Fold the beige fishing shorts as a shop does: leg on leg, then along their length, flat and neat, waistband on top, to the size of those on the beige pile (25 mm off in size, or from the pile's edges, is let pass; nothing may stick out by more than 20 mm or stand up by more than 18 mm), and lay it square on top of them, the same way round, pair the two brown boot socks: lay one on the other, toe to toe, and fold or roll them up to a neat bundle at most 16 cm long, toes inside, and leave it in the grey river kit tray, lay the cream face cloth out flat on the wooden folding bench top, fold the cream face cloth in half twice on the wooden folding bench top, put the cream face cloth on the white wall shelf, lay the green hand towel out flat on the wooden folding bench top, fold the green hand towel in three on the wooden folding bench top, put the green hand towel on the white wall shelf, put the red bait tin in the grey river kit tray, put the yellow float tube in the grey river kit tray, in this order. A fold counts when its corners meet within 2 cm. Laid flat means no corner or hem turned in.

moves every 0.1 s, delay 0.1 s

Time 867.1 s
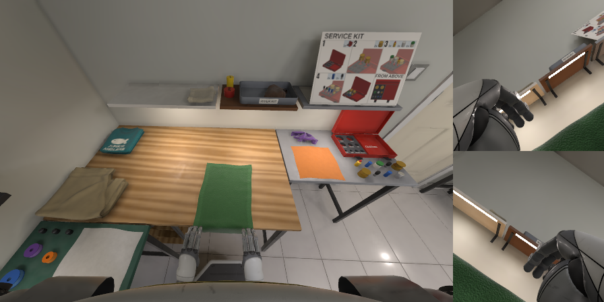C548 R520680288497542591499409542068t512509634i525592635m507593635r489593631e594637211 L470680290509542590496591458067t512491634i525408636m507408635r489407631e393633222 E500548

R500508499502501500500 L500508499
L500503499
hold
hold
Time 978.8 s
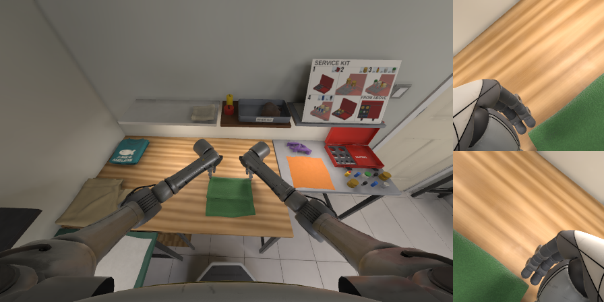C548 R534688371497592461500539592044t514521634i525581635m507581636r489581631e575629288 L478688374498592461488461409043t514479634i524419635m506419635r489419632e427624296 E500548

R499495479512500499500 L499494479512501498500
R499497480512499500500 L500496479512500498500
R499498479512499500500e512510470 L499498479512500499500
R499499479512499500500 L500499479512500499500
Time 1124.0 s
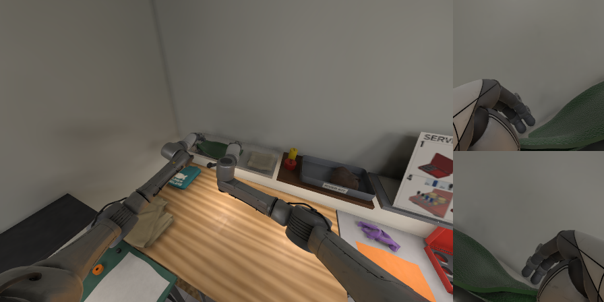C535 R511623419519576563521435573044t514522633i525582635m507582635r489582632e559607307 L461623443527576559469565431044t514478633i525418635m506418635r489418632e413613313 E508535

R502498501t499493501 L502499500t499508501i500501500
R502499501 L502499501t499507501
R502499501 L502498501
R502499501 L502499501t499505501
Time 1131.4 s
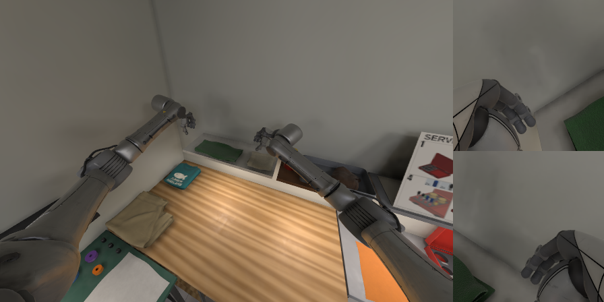C535 R540607421463588529509472596045t514520634i525581636m507582635r489582632e596596304 L447598446506599516467517407045t514480634i525419635m506419635r489418632e411574332 E508535

R485502507503503493500
R485502507503503493500
R485502507503503493500
R485503506503502493500
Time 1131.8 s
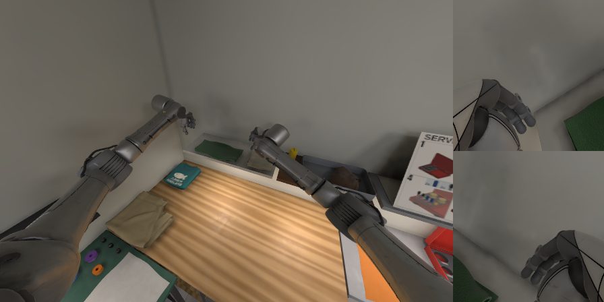C535 R534609425473590534510467594045t514520634i525581636m507582635r489582632e588596308 L447598446506599516467517407045t514480634i525419635m506419635r489418632e411574332 E508535

R485504506503502493500
R486503507503503493500
R486504507503503493500
R486505506503504493500e477494508
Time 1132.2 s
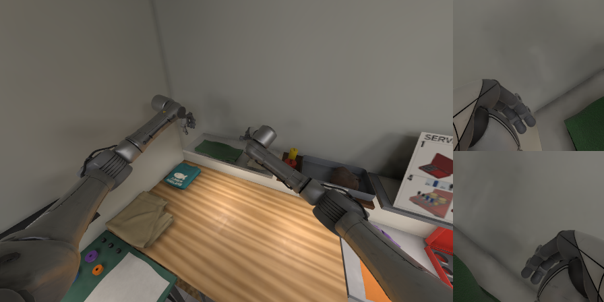C535 R528611429484591538510463592045t514520634i525581636m507582635r489582632e580595311 L447598446506599516467517407045t514480634i525419635m506419635r489418632e411574332 E508535

R487504507503504493500
R487505507503504492500
R487506508503504492500
R488506508503504492500
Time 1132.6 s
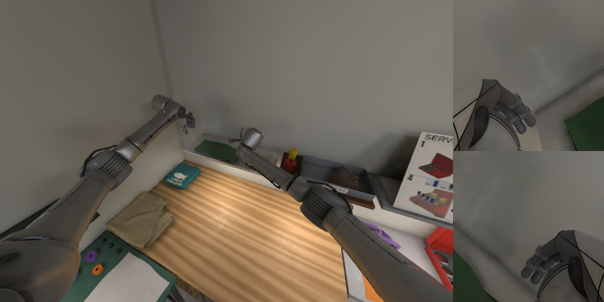C535 R522613433497591542511458590045t514520634i525581636m507582635r489582632e571593313 L447598446506598516467517407045t514480634i525419635m506419635r489418632e411574331 E508535

R491505506502503494500
R494503503502502496500
R498502500
hold
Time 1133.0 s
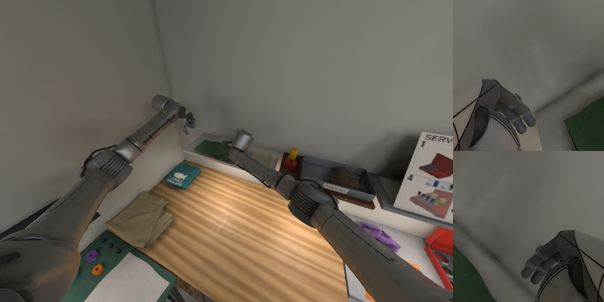C535 R519616436505589545511455589045t514520634i525581636m507582635r489582632e562591315 L447598446506598516467517407045t514480634i525419635m506419635r489418632e412574331 E508535

R501498498
R501498498
hold
hold
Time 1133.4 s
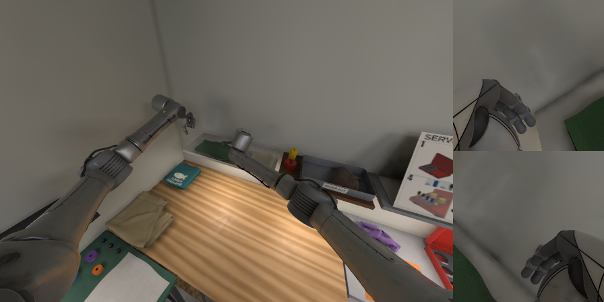C535 R519616436505589545511455589045t514520634i525581636m507582635r489582632e561591315 L447598446506598516467517407045t514480634i525419635m506419635r489418632e411574332 E508535

hold
R501498497
hold
hold
hold
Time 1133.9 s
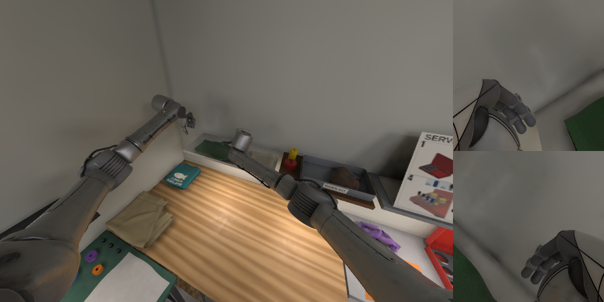C535 R519616436505589545511455589045t514520634i525581636m507582635r489582632e561591315 L447598446506598516467517407045t514480634i525419635m506419635r489418632e411574332 E508535

R501500498
R501501498
R502502498
R502503498
R502504498
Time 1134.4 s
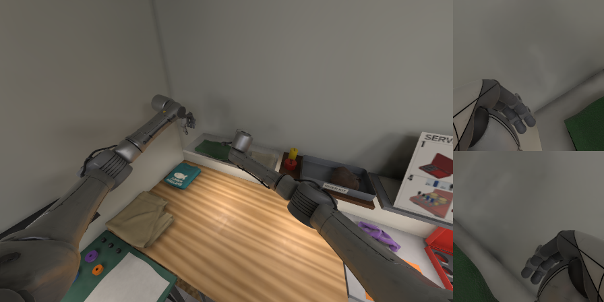C535 R519616436505589545511455589045t514520634i525581636m507582635r489582632e561592315 L447598446506598516467517407045t514480634i525419635m506419635r489418632e411574331 E508535

R501505498
R501505499
R501504499
R501503498
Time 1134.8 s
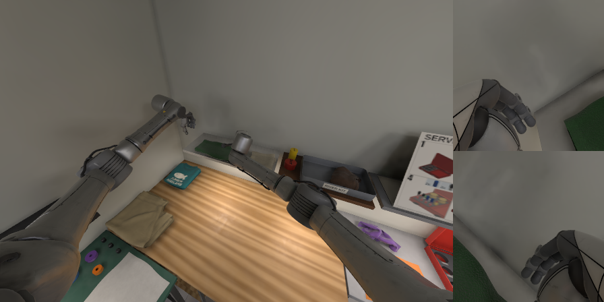C535 R519619436506589545511455589045t514520634i525581636m507582635r489582632e560592314 L447598446506598516467517407045t514480634i525419635m506419635r489418632e411574332 E508535

hold
R502500498
hold
R501499498
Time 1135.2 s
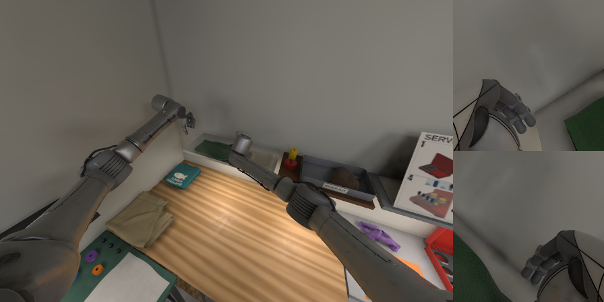C535 R519620436505589545511455589045t514520634i525581636m507582635r489582632e560593314 L447598446506598516467517407045t514480634i525419635m506419635r489418632e411574332 E508535

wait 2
R502499499
R502499500
R502498501
R503498501
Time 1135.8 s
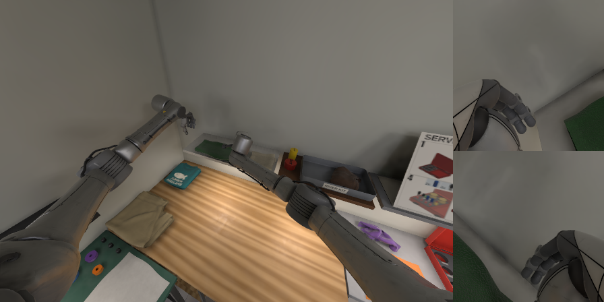C535 R519620437505589545511455589045t514520634i525581636m507582635r489582632e560593314 L447598446506598516467517407045t514480634i525419635m506419635r489418632e411574332 E508535

R503499502
R503499502
R503499502
R503498502
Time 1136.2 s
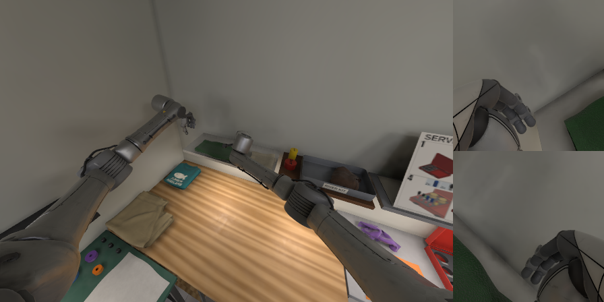C535 R520620438505589545511455589045t514520634i525581636m507582635r489582632e558591315 L447598446506598516467517407045t514480634i525419635m506419635r489418632e411574332 E508535

R503498502
R502498501
R502499501t500500499
R502499500
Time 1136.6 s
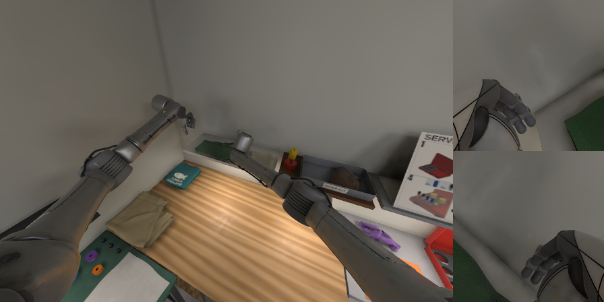C535 R521620440505589545511455589045t514520634i525581636m507582635r489582632e557590315 L447598446506598516467517407045t514480634i525419635m506419635r489418632e411574332 E508535

hold
hold
R502494497
R502490497
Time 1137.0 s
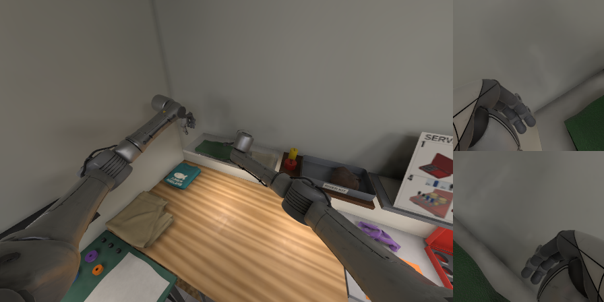C535 R521620441505589545511455589045t514520633i525581636m507582635r489582632e556589316 L447598446506598516467517407045t514480634i525419635m506419635r489418632e411574331 E508535

R502486497t500500501
R502484496
R504485494499499503500
R507488492498497505500
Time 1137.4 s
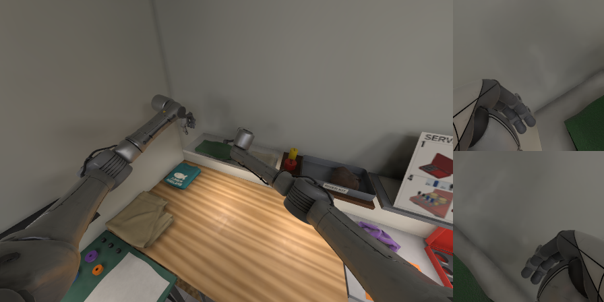C535 R521615440505589545511455588045t514520634i525581636m507582635r489582632e558588316 L447598446506599516467517407045t514480634i525419635m506419635r489418632e411574331 E508535

R511490490497496507500
R514492487497496508500
R515492485497496508500e527503496
R516493483497495507500
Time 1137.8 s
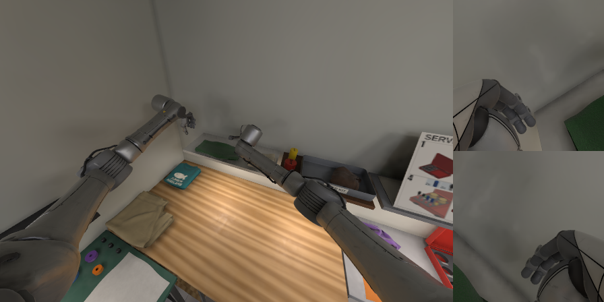C535 R524611437495591542511459591045t514520634i525581636m507582635r489582632e568590315 L447598446506599516467517407045t514480634i525419635m506419635r489418632e411574331 E508535

R516494484497495508500
R515495484497495508500
R514496485497496508500
R515497486497497508500
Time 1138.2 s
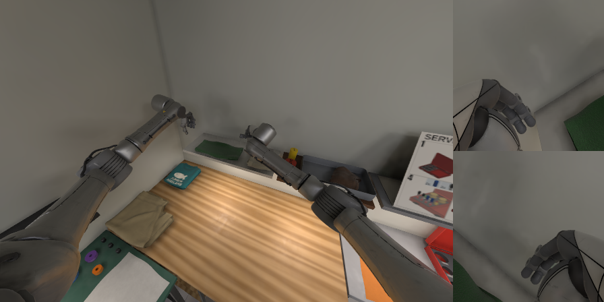C535 R530609430482591538509463593045t514520634i525581636m507582635r489582632e580593312 L447598446506599516467517407045t514480634i525419635m506419635r489418632e411574332 E508535

R515497487496497508500
R515497487496496508500
R514497487497496508500
R515497487497496508500
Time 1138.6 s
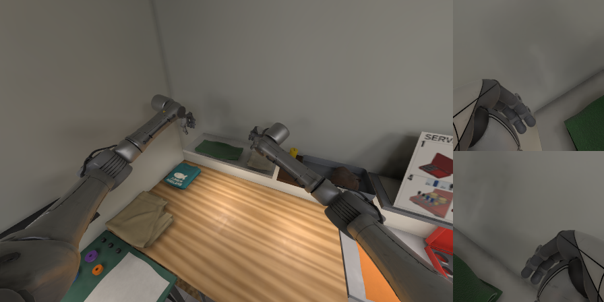C535 R536608424468590531508469595045t514520634i525581636m507582635r489582632e591595307 L447598446506598516467517407045t514480634i525419635m506419635r489418632e411574332 E508535

R515498486497497508500
R515498487497497507500
R512499489497497506500
R508498492498498505500
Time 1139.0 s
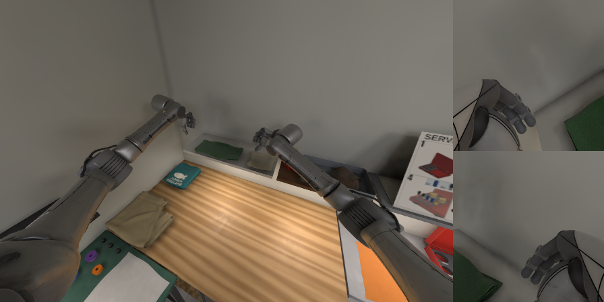C535 R541608420459587527507474596045t514520634i525581636m507582635r489582632e597596304 L447598446506598516467517407045t514480634i525419635m506419635r489418632e411574332 E508535

R505499495
hold
hold
hold
hold
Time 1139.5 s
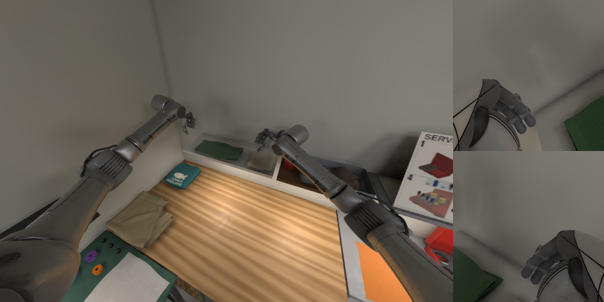C535 R543607418455586524506476597045t514520634i525581636m507582635r489582632e599597302 L447598446506599516467517407045t514480634i525419635m506419635r489418632e411574332 E508535

hold
R500499499
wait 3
R497499498500500499500
R492500499500501497500
R487500499500503495500
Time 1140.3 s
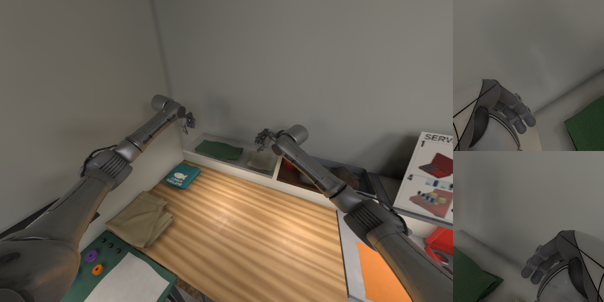C535 R542608418455586524506476597045t514520634i525581636m507582635r489582632e599596303 L447598446506599516467517407045t514480634i525419635m506419635r489418632e411574332 E508535

R484500500500503494500
R482500500501503493500e484496509
R482501499501504493500
R483502499500504493500
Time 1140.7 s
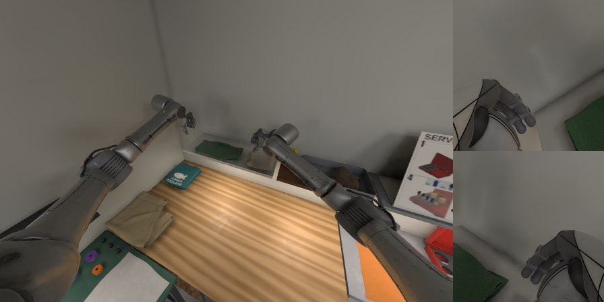C535 R536608419463589526508475597045t514520634i525581636m507582635r489582632e594596305 L447598446506599516467517407045t514480634i525419635m506419635r489418632e411574332 E508535

R483503499500504493500
R483502499501504493500
R483503498501504493500
R483504498500504493500
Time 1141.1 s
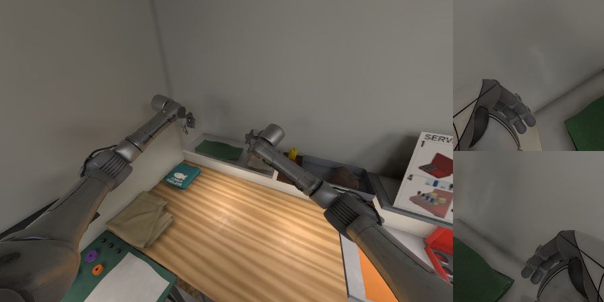C535 R529610419474592529511473596045t514520634i525581636m507582635r489582632e586596308 L447598446506599516467517407045t514480634i525419635m506419635r489418632e411574332 E508535

R484504498499504493500
R484503499499505493500
R484504499499505492500
R484505498498505492500
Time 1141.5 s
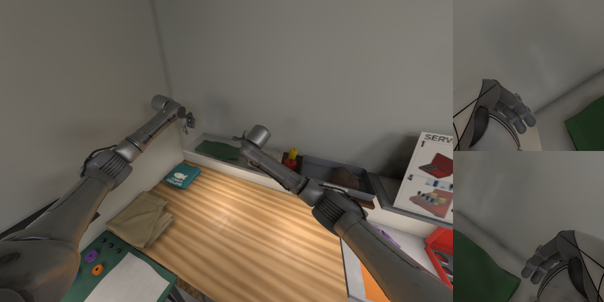C535 R522612419486595529515473595045t514520634i525581636m507582635r489582632e578595311 L447598446506599516467517407045t514480634i525419635m506419635r489418632e411574332 E508535

R484506498498505493500
R484507498498506493500
R485507498499506493500
R488506497499504494500
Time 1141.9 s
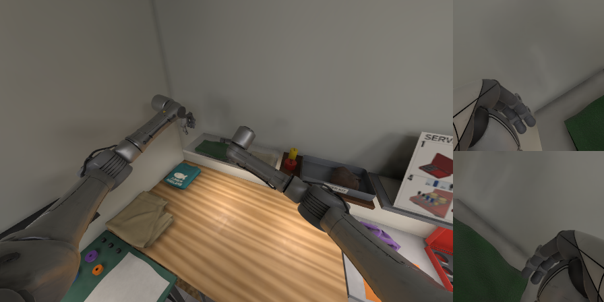C535 R515615419499596527519474595045t514520634i525581636m507582635r489582632e567593314 L447598446506599516467517407045t514480634i525419635m506419635r489418632e411574332 E508535

R492503497499503496500
R497501498
hold
hold
